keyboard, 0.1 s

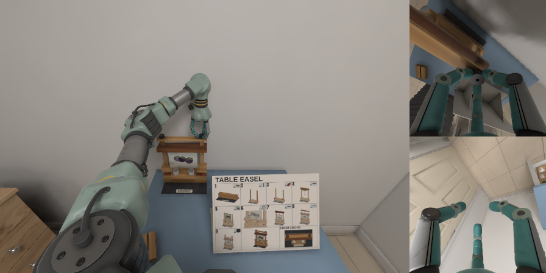R 607 297 -93, 47 87 11, -41 10 91, 51, tips 0 -33 146, 29 16 147, -29 17 146. L -16 374 642, 1 100 2, 40 -2 92, 22, tips 0 18 146, 16 -10 146, -16 -11 146. Base. Head 48 31. Camera 694, 0 51 86, 100 0 0

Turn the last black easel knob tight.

R> x1 L> x14 thumb 0 4 1 index 5 -2 2 middle -5 -2 2
